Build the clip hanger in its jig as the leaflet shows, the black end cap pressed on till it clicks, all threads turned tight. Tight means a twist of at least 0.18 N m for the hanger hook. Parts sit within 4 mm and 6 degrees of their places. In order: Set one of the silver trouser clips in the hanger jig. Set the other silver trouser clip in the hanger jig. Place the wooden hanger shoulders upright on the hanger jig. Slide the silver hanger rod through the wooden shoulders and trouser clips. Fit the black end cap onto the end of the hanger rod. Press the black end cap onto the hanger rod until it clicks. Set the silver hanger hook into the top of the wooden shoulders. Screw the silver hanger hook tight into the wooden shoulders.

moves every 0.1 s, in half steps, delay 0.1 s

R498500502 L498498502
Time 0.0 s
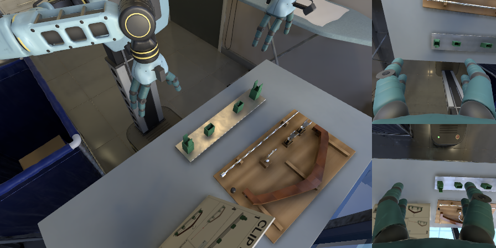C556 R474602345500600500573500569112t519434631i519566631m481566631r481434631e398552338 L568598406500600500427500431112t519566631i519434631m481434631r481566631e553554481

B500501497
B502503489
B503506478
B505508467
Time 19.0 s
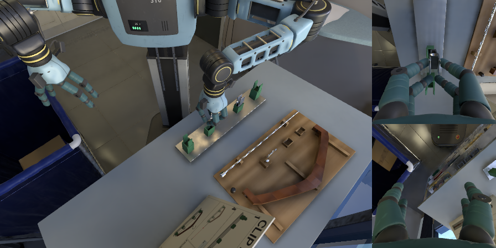C556 R412602346500600500600500492112t519434631i519566631m481566631r481434631e356552397 L514638351500600499565499424014t519515631i519485631m481491628r481509628e580576389

Li500506498
Lm500498501r500502501
Lt500495499i500509497m500501500r500499500
Lt500492497i500513495m500505498r500495498
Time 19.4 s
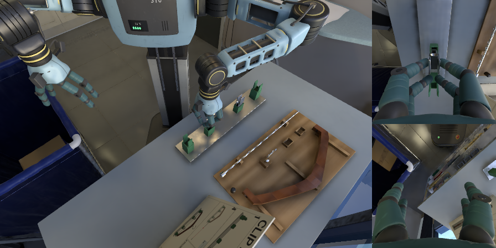C556 R412602346500600500600500492112t519434631i519566631m481566631r481434631e356552397 L512641351500600499565500424014t519515631i519485631m481490628r481510629e579577387

Lm500507497r500493497
Lm500505498r500495498
L499502504t500493498i500511496m500502500r500498500
L501504504498498498500t500494498m500501500r500499500
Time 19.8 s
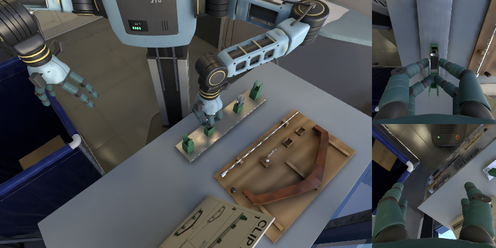C556 R412602346500600500600500492112t519434631i519566631m481566631r481434631e356552397 L512641351500600499565500424013t519514630i519485631m481493627r481507627e579577387

L501512504i500510496
L500522502t500494498i500509497m500499500r500501500
L500532502t500495498
L500538502t500495499i500508498m500499501r500501501
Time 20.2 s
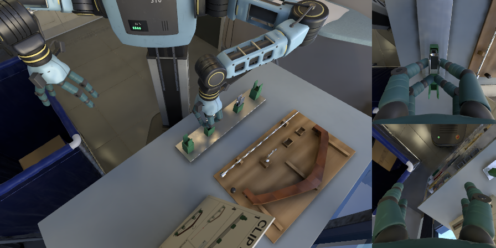C556 R412602346500600500600500492112t519434631i519566631m481566631r481434631e356552397 L512643351501600499566499425013t519515631i519485631m481493628r481507628e579577387

L500532502
L500520502i500508497
Lt500496498i500507497m500499500r500501500
Lt500497499i500506498m500497501r500503501
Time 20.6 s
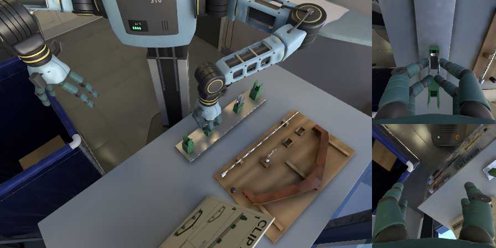C556 R412602346500600500600500492112t519434631i519566631m481566631r481434631e356552397 L512649351501600499566499425014t519515631i519485631m481492629r481508629e578579387

Lt500498499i500505498m500496501r500504501
Li500504499
Lt500499499i500502499m500499500r500501500
L500500502t500499500i500501500m500502499r500498499
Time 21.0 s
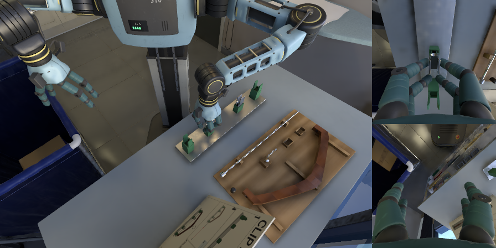C556 R412602346500600500600500492112t519434631i519566631m481566631r481434631e356552397 L512649351501600499566499425014t519515631i519485631m481489630r481511630e578579387

L500484502t500502500i500498500m500500499r500500499
L500452502t500504500i500496500m500497500r500503500
L511426496t500511500i500489500m500488501r500512501
L533418485500500498500t500521500i500478500m500476502r500524502
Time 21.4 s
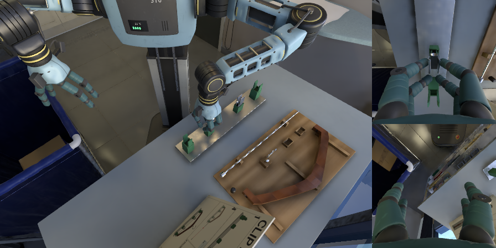C556 R412602346500600500600500492112t519434631i519566631m481566631r481434631e356552397 L512646351500600499566499425018t519517631i519483631m481488629r481511629e579578387

L559434469498502498500t500530500i500469500m500466502r500534502
L586460454497502495500t500525500i500474500m500470501r500530501
L601484445497502495500r500520500
L608496441495502495500i500493499m500490499r500510499
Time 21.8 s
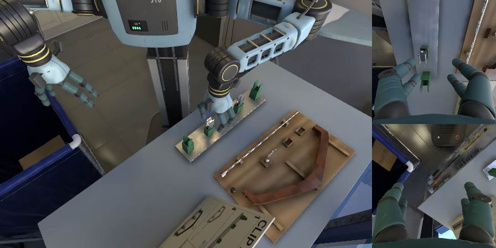C556 R412602346500600500600500492112t519434631i519566631m481566631r481434631e356552397 L523634345502600497565497424079t519549631i519453632m481455632r481545632e583575394

L610500440495502495500
Re502498498 L610500440495502495500e511494522
L610500440495502495500
L611500438493502493500r500501500
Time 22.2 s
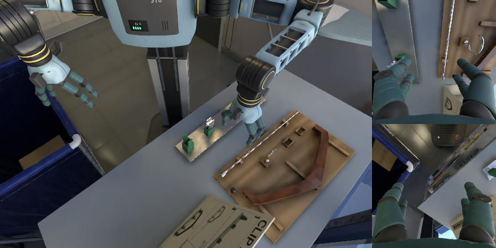C556 R412602346500600500600500492112t519434631i519566631m481566631r481434631e356552398 L540634335503600495564494423086t519552631i519449631m481449631r481551631e585575398

L612500440
L611500438493502493500
L611500438493502495500
L610500440493502495500
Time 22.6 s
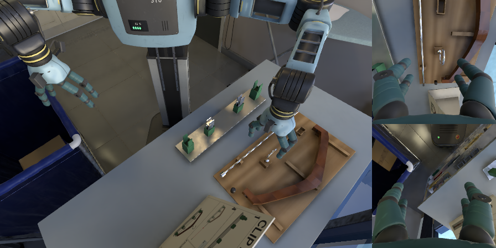C556 R412602346500600500600500492112t519434631i519566631m481566631r481434631e356551398 L562634322506600492563490423086t519552631i519449631m481449631r481552631e586575398

L610500440493502493500
L608500440493502493500
L608506440493502493500
L604518441
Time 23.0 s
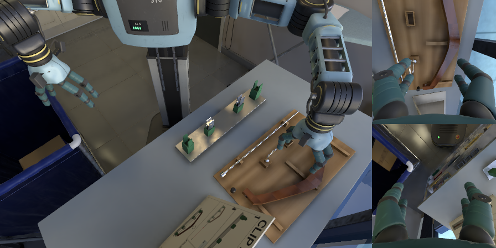C556 R412602346500600500600500492112t519434631i519566631m481566631r481434631e356551398 L582634311508599489562487422086t519552631i519449631m481449631r481552631e583576393

L586544452495500493500
L557576468
L531592484
L513586494
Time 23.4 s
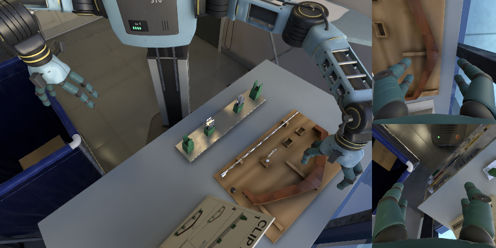C556 R412602346500600500600500492112t519434631i519566631m481566631r481434631e356551398 L596643303509599487561484422086t519552631i519449631m481449631r481552631e577580385

L502562500496500497500
L498532502
hold
hold
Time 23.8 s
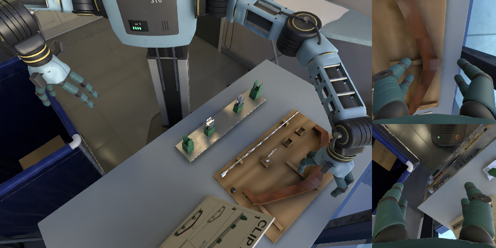C556 R412602346500600500600500492112t519434631i519566631m481566631r481434631e356551398 L597653302510599486561483423086t519552631i519449631m481449631r481552631e575583384

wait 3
L497498504
L495498503
hold
hold
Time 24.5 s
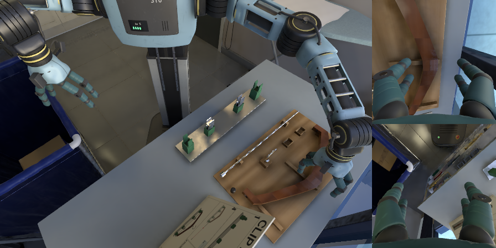C556 R412602346500600500600500492112t519434631i519566631m481566631r481434631e356551398 L597653302511598486561482423086t519552631i519449631m481449631r481552631e576583384

hold
L495510505t500489500i500512500m500512500r500488500
L491524509500502500500e497504493
L491536509t500489500i500512500m500512500r500489500
L493538507t500489500i500512500m500512500r500489500
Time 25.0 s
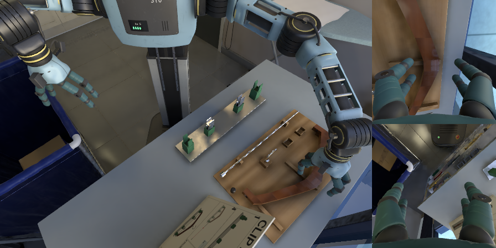C556 R412602346500600500600500492112t519434631i519566631m481566631r481434631e356551398 L596656303511598486560483422068t519542631i519458631m481458631r481543631e575584384

L497530506t500488500i500512500m500512500r500488500
L497518504t500488500i500512500m500512500r500488500
L499508504t500488500i500512500m500512500r500488500
Lt500495500i500508500m500508500
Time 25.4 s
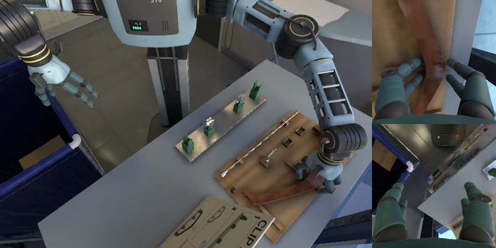C556 R412602346500600500600500492112t519434631i519566631m481566631r481434631e356551398 L596661303511598486560483422042t519529631i519471631m481471631r481530631e575585383

Lt500492498i500512497m500511497r500488497
L498498502t500484494i500524491m500524491r500476491
Lt500476490i500534484m500534484r500466484
Lt500482493i500527488m500527488r500474489
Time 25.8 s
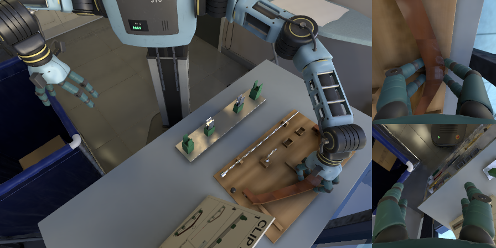C556 R412602346500600500600500492112t519434631i519566631m481566631r481434631e356551398 L596662303510598486560483422031t519524631i519477631m481477631r481524631e574585383

hold
hold
L497468504i500528488r500473489
L497436504498500498500
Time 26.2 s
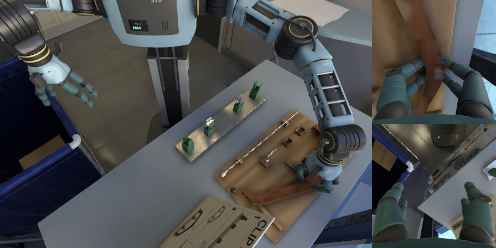C556 R412602346500600500600500492112t519434631i519566631m481566631r481434631e356551398 L596662303510599486560483422030t519523630i519477630m481477630r481523630e574585383

L492404511493498493500m500528488
L485388518485498490500t500481493i500530486m500530486r500471487
L477386529478496483500t500478491i500534483m500534483r500467484
L472388536473496480500t499476489i500537480m500537480r500464481
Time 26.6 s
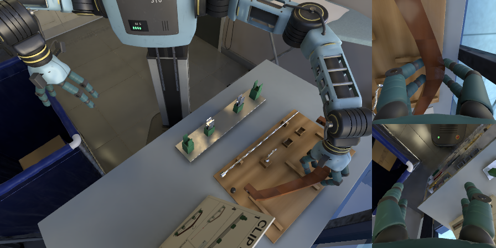C556 R412602346500600500600500492112t519434631i519566631m481566631r481434631e356551398 L595646305515597481560475424030t519523630i519477630m481477630r481523630e580579389

L468394536471494477500t499475489i500539478m500539478r500462479
L468400536471496477500
L473416530477496480500r500463480
L480434523482496485500
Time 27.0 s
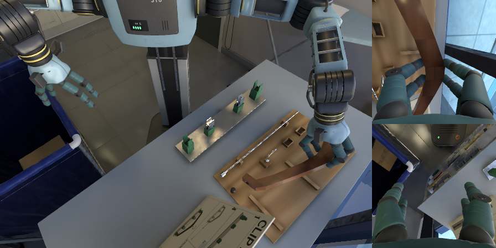C556 R412602346500600500600500492112t519434631i519566631m481566631r481434631e356551398 L590625311531588463556452433029t519522630i519477630m481477630r481523630e589575406

L488460514489498490500
L493480507
hold
hold
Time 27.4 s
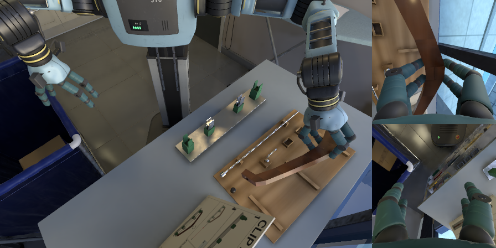C556 R412602346500600500600500492112t519434631i519566631m481566631r481434631e356551397 L588621312535585460555447436029t519522630i519477630m481477630r481523630e590575409

hold
hold
B496495504
B489487512
B481478520
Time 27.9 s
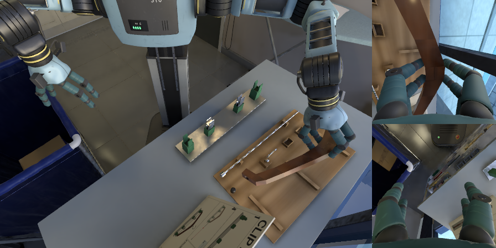C556 R413602346500600500600501494112t519434631i519566631m481566631r481434631e354551398 L589622316535585461556447436029t519522630i519477630m481477630r481523630e588575413

B474470527
B468462534
B464457539
B462453542
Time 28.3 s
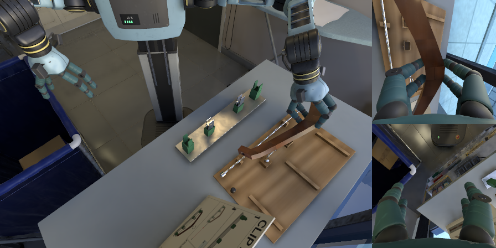C556 R408602355500600500600500502112t519434631i519566631m481566631r481434631e347551401 L587620340538585463561447441029t519522630i519477630m481477630r481523630e580575432

B460451544
B460450545
B461452543
B464456539
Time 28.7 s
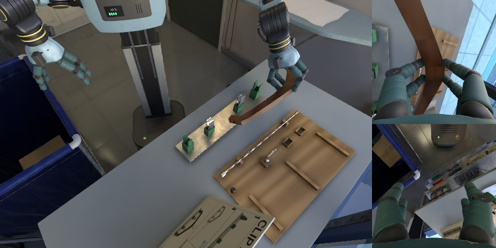C556 R400602368500600500599500517112t519434631i519566631m481566631r481434631e332551404 L579620379543585469569447451029t519522630i519477630m481477630r481523630e556575473

B468462535
B473468529
B479476522
B487484514
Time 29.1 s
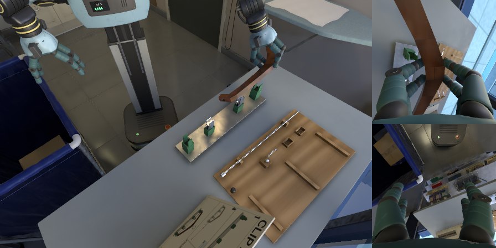C556 R394602375500600500597500525112t519434631i519566631m481566631r481434631e325551405 L571620401546585473573447457029t519522630i519477630m481477630r481523630e543575490

B495493507
hold
hold
hold
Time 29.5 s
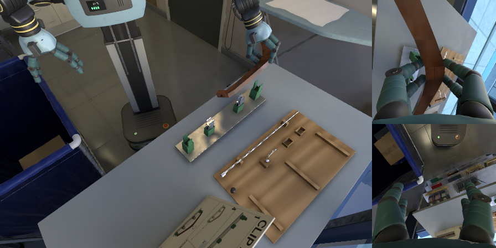C556 R393602376500600500596500527112t519434631i519566631m481566631r481434631e322551405 L570621405546585474574447458029t519522630i519477630m481477630r481523630e538575496

hold
hold
hold
hold
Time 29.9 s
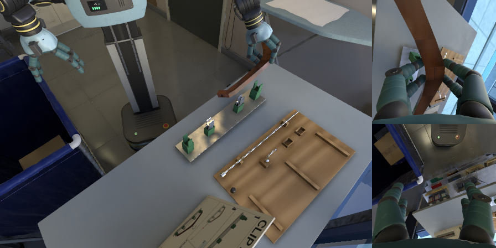C556 R393602376500600500596500527112t519434631i519566631m481566631r481434631e322551405 L570620406546585474574447458029t519522630i519477630m481477630r481523630e538575496

hold
Lt500476490i500539477
hold
hold
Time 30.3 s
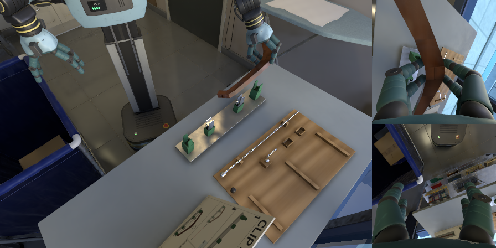C556 R394602376500600500596500527112t519434631i519566631m481566631r481434631e322551405 L570621405546585474574447458029t519522630i519477630m481477630r481523630e538575496

L490490499498524498500
L487484492496550497500
L483480489495564495500
L481478489491566493500
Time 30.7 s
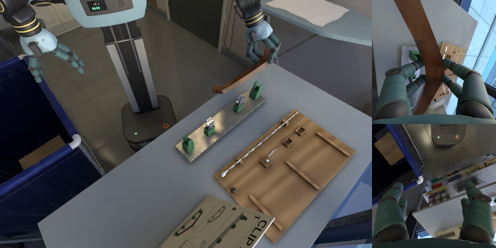C556 R393602376500600500596500527112t519434631i519566631m481566631r481434631e322551405 L568619404540584463562445443029t519522630i519477630m481477630r481523630e537575501

L479476489485564490500
L478474487480564487500
L476474484474560486500
L472476482468554485500
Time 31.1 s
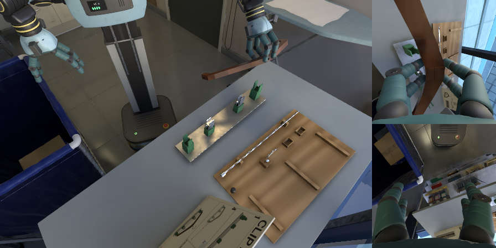C556 R393602376500600500596500527112t519434631i519566631m481566631r481434631e322551405 L565615401527576441532435431029t519522630i519477630m481477630r481523630e536575509

L469476477462548486500
L467476475453542487500
L462474472447536490500
L460476470441528491500
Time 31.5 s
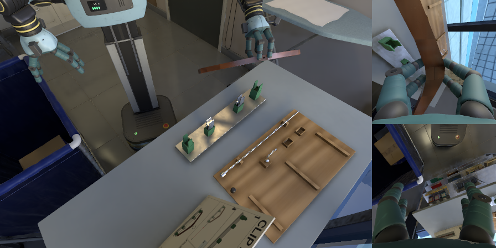C556 R393602376500600500596500527112t519434631i519566631m481566631r481434631e322551405 L560611396515559421511419442029t519522630i519477630m481477630r481523630e534576514

L458478467438516493500
L455482465438508493500
Re502502498 L453488463442502495500t499476491i501540477m501539477r501463480e510492475
L449492462444496496500
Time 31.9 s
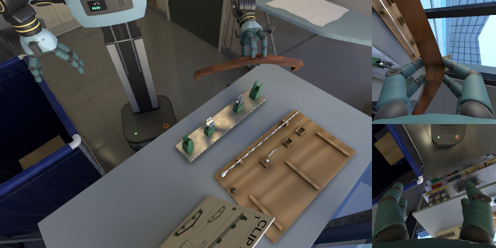C556 R393602376500600500596500527112t519434631i519566631m481566631r481434631e322551405 L552607388508521403501402479029t519522630i519477630m481477630r481523630e534576515

L449498462450486494500
L451500462458476494500
L453504463468468495500
L453508463477460494500
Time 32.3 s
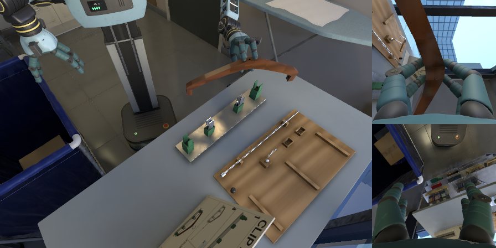C556 R393602376500600500596500527112t519434631i519566631m481566631r481434631e322551405 L544606382517496402499400504029t519523630i519477630m481477630r481523630e536577508

L451510460486454496500
L449514460494450497500
L447520460498448498500
L449522460500450500500
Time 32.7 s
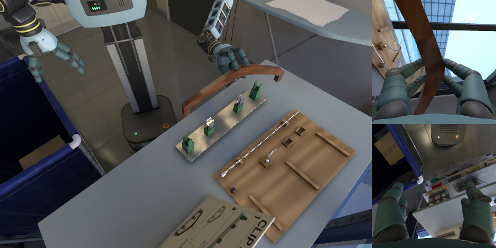C556 R393602376500600500596500527112t519434631i519566631m481566631r481434631e322551405 L537608375543488411495401511029t519523630i519477630m481477630r481523630e538583492

L456520467498458498500e472538389
L467514477496470497500
L479506489i501540476m501539477r501463480
hold
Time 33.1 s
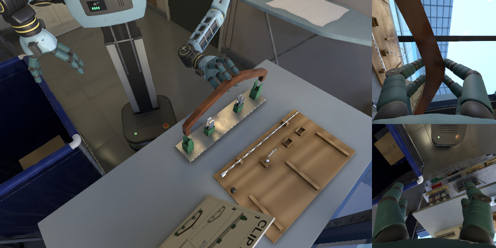C556 R393602376500600500596500527112t519434631i519566631m481566631r481434631e322551405 L531613369563486424491401510029t519523630i519477630m481477630r481523630e534590473

L498496502498498500500
hold
hold
hold
L500504498
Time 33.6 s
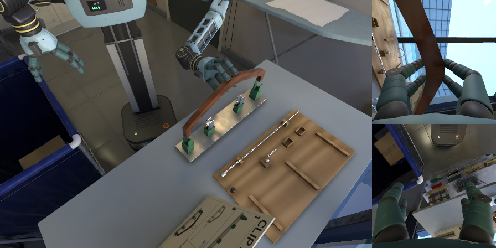C556 R393602376500600500596500527112t519434631i519566631m481566631r481434631e322551405 L530613369564486425491401511029t519523630i519477630m481477630r481523630e532591471

L502512498
L502520500
L502526502
L500536502
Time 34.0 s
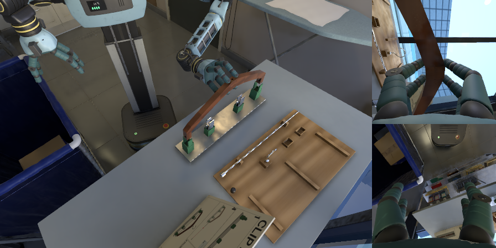C556 R393602376500600500596500527112t519434631i519566631m481566631r481434631e322551405 L531615369564486425491401511029t519523630i519477630m481477630r481523630e532592470

L500544502502502498500
L498548502
L500546502t499476491i501539477m501539477r501463480
L500530502i501539477m501539477r501463480
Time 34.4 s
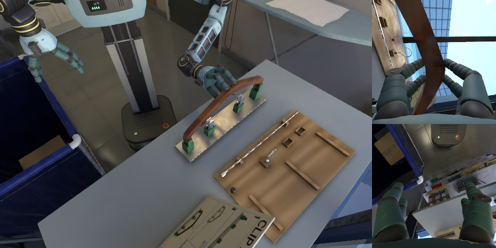C556 R393602376500600500596500527112t519434631i519566631m481566631r481434631e322551405 L531624369564486424490401510029t519523630i519477630m481477630r481523630e530596469

Li501539477m501539477r501463480
Li501539477m501539477r501463480
Li501539477m501539477r501463480
Li501539477m501539477r501463480
L498498502498500500500i501539477m501539477r501463480
Li501539477m501539477r501463480
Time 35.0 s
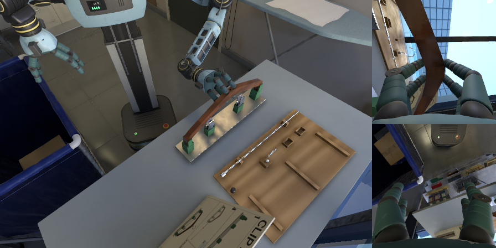C556 R393602376500600500596500527112t519434631i519566631m481566631r481434631e322551405 L531626369564486424490401510029t519523630i519477630m481477630r481523630e530597468

R506500503500492502500t500512500i500488500m500488500r500512500 Lt500487496i501522491m501522491r501480492
R518500501499476504500 L500500502t500499500i500499500m500501500r500499500
R530502501499462506500t500511500i500489500m500489500r500511500 L492502511t500502500i500498500m500498500r500502500
R540502500499450508500t500510499i500490499m500490499r500510499 L478504527t500504500i500497500m500496500r500504500
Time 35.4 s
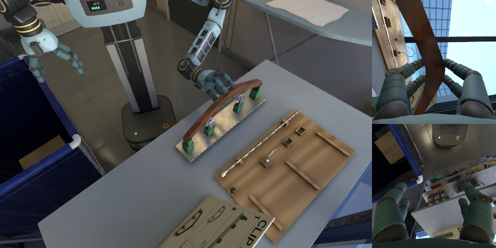C556 R394602376499600500595501532098t519443632i519558632m481558632r481442632e324551404 L531626369564486424490401511031t519523630i519476630m481476630r481524630e530597468

R546502501499444508500t500511500i500490500m500490500r500510500 L463500547t500511500i500490500m500490500r500511500
R546502503497442508500t500511500i500489500m500489500r500511500 L450496561t500514500i500488500m500488500r500513500e506498513
R546502503497442508500t500512500i500489500m500489500r500511500 L448476563t500509500i500491500m500491500r500510500
R546502503497442510500t500511500i500489500m500489500r500511500 L451446557t500504500
